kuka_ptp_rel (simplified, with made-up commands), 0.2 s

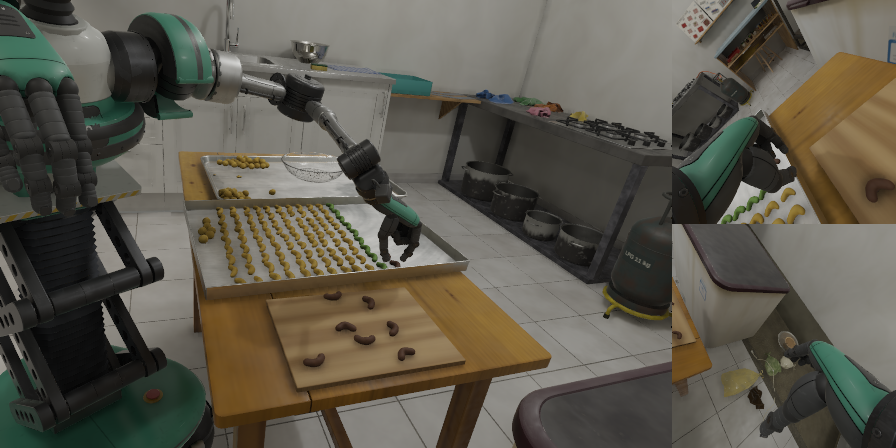R joints 96 52 -50 122 69 -105 58, 488 -167 337, 0 0 -100, 100 0 0, 96, tips 15 -12 123, 21 106 124, 4 106 125, -13 107 122, -28 104 102. L joints 64 76 -62 109 40 -81 90, 527 429 69, 0 1 -100, -60 -80 -1, 11, tips 15 -28 125, 15 -65 125, 6 -44 74, -10 -40 66, -21 -39 60. Torso joints 162. Base. Camera 903 -308 490, -54 74 -41, 76 63 13

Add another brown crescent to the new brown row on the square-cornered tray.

R: PTP_REL {A1 -0.08, A2 0.03, A3 -0.03, A4 0.06, A5 -0.04, A6 0.04, A7 0.03}
L: PTP_REL {A1 1.76, A2 -8.12, A3 0.12, A4 -3.40, A5 -2.41, A6 -2.68, A7 -2.60}
L: GRIP(11.4)
